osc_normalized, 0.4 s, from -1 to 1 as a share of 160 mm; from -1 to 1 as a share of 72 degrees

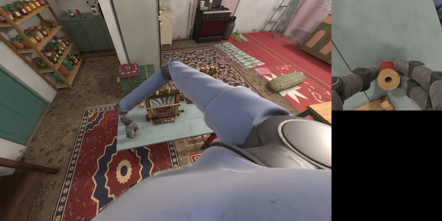R 646 68 34, 0 0 -100, -74 67 0, 23, tips 0 -24 176, 15 21 178, -15 22 178. Base. Head -23 53. Camera 126 -32 995, 54 -23 -81, -40 -92 0

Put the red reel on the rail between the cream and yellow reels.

[0.000, -0.035, 0.154, 0.000, 0.000, 0.000, 0.90, 0.000, 0.000, 0.000, 0.000, 0.000, 0.000, 0.000, -0.007, -0.001, 0.000, 0.000, 0.000, 0.000, 0.000]
